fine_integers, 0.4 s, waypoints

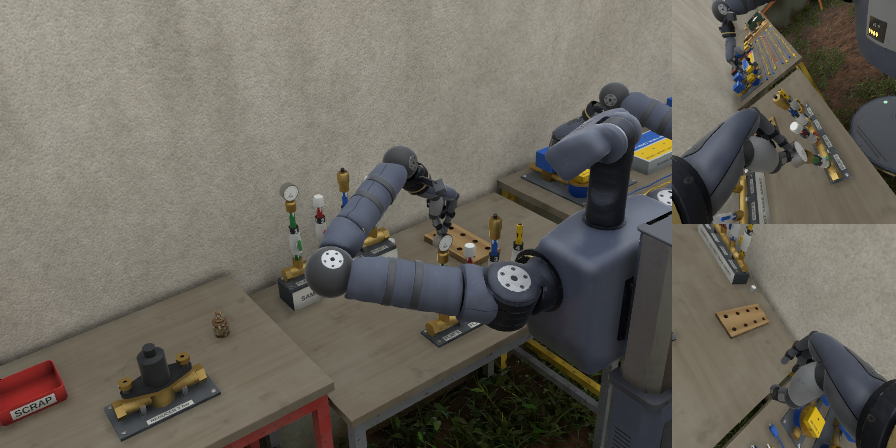R 502 -390 254, 0 1 -100, 87 49 0, 23, tips 15 21 124, 15 73 126, 6 43 74, -10 40 66, -22 39 59. L 384 122 297, 0 0 -100, -6 100 0, 0, tips 15 -40 124, 17 -51 125, 6 -43 73, -10 -40 65, -22 -39 58. Base. Camera -756 1034 1173, 75 -42 -50, -53 -85 -8
50231,-38974,25399,-15810,-27128,-99,2260,1489,2068,12431,1524,7317,12558,619,4337,7416,-1018,4037,6580,-2153,3927,5944,38403,12201,29706,987,-31393,-14,0,1509,-3964,12390,1678,-5054,12520,601,-4346,7286,-980,-4036,6470,-2166,-3942,5827,0,0,0

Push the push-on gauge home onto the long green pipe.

50246,-38953,25418,-15811,-27129,-96,2250,1504,2073,12432,1515,7323,12555,615,4382,7359,-1023,4028,6575,-2125,3938,5945,38366,12211,27940,977,-31393,-17,13,1598,-4651,12187,1778,-4352,12319,602,-4348,6854,-978,-4134,6136,-2072,-4044,5596,8,0,5
